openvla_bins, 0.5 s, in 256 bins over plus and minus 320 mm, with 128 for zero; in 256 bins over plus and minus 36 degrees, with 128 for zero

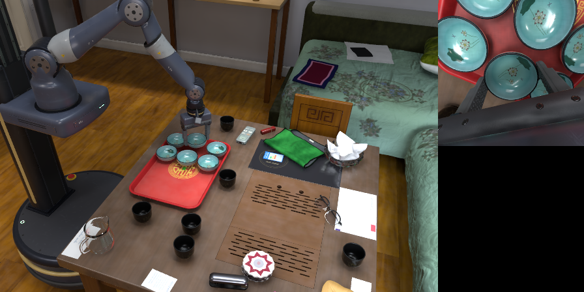R -89 -27 1489, -1 80 60, -90 25 -36, 81. Base. Camera 930, 1 -80 -60

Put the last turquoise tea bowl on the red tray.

128 135 133 128 128 128 228 128 128 128
